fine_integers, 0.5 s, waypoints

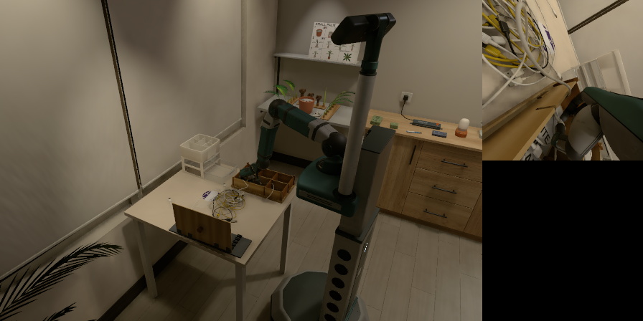R 605 -141 29, 11 -39 -91, 97 25 1, 1, tips 18 34 107, 19 56 108, 6 45 63. Base. Camera -329 1239 1151, 50 -70 -51, -82 -58 0
60550,-14093,2859,17095,21931,-3481,134,1808,3411,10653,1850,5600,10810,644,4491,6253,0,0,0

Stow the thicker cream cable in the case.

60465,-14050,2169,17077,21922,-3473,0,1847,4132,10296,1952,4839,10378,644,4497,6252,7,-1,-2
